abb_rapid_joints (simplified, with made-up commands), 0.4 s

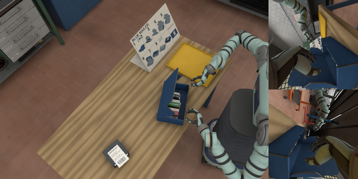R joints 28 62 -38 137 29 -28 -13, 442 -98 144, 85 25 -47, -11 95 29, 26, tips 13 19 104, 18 58 106, 3 58 105. L joints 10 41 -10 136 73 -47 -59, 439 133 145, 84 -25 -48, 12 95 -29, 26, tips 12 -20 104, 18 -59 105, 3 -58 105. Torso joints 216. Base. Camera 497 679 1423, 20 -45 -87, -96 -25 -10
T_ROB_R: MoveAbsJ [27.7,61.9,-37.6,136.8,28.7,-27.7,-13.0], v10, fine, tool0;
T_ROB_R: g_MoveTo 26.3;
T_ROB_R: Set_thumb [13.0,19.4,104.4];
T_ROB_R: Set_index [18.1,58.3,105.6];
T_ROB_R: Set_middle [3.4,58.3,105.3];
T_ROB_L: MoveAbsJ [9.7,41.3,-10.2,135.9,73.4,-47.3,-58.6], v10, fine, tool0;
T_ROB_L: g_MoveTo 26.2;
T_ROB_L: Set_thumb [12.4,-19.7,104.4];
T_ROB_L: Set_index [17.6,-58.7,105.2];
T_ROB_L: Set_middle [3.1,-58.4,105.4];
Set_torso [216.3];
Set_base [0.0,0.0,0.0];

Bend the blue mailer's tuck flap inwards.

T_ROB_R: MoveAbsJ [24.6,73.8,-32.3,136.7,38.2,-16.9,-6.7], v150, fine, tool0;
T_ROB_R: g_MoveTo 26.2;
T_ROB_R: Set_thumb [12.8,19.3,104.5];
T_ROB_R: Set_index [18.1,58.3,105.5];
T_ROB_R: Set_middle [3.3,58.4,105.2];
T_ROB_L: MoveAbsJ [7.1,49.6,-2.2,134.5,89.1,-45.9,-52.6], v150, fine, tool0;
T_ROB_L: Set_thumb [12.3,-19.4,104.3];
T_ROB_L: Set_index [16.9,-57.8,105.4];
T_ROB_L: Set_middle [3.1,-58.5,105.4];
